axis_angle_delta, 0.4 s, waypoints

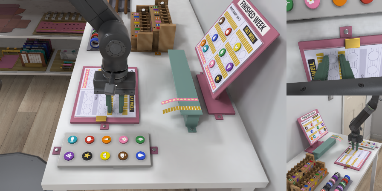R 526 -72 24, -2 0 -100, -99 14 2, 22. Camera 482 -629 564, 17 73 -66, 98 -18 5

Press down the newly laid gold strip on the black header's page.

position: -0.1 0.0 -0.4; rotation: -0.32 -0.93 -0.16 0.1
